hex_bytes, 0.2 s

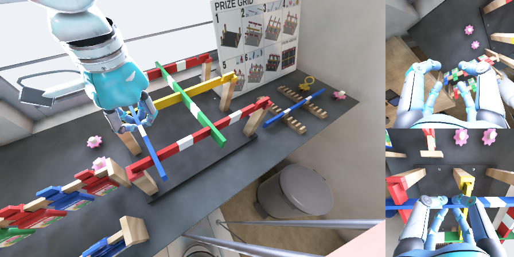R -111 214 175, -1 100 5, 23 -4 97, 15, tips 0 -14 122, 14 0 123, 0 14 123, -14 0 123. L -373 101 120, 0 100 0, 69 1 73, 49, tips 0 31 123, 31 0 123, 0 -31 123, -31 0 123. Base. Head -20 54. Camera 1117, 0 81 59, 100 0 0

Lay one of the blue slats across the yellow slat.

800800800800800800C188007A680885F8008018008588017AA8008008008008008008008009E1800800800800800800800800800800800800800800800800800
